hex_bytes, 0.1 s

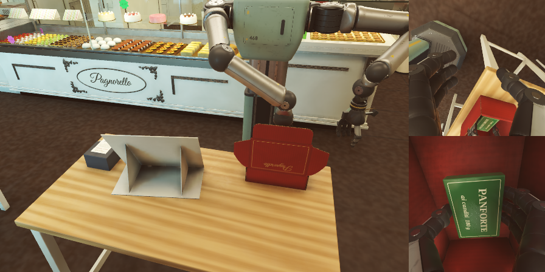R 284 801 968, 0 100 0, 26 0 97, 70, tips 0 -45 145, 23 43 146, 0 43 146, -23 43 147. L 600 720 1045, -1 100 -1, 6 -1 -100, 59, tips 0 40 145, 23 -38 146, 0 -38 147, -23 -37 147. Base. Camera 1642, -2 55 83, 100 3 0

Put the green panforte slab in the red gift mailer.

80280184B800800800904800800800800800800800800800800800800800800800800800800870800800800800800800800800800800800800800800800
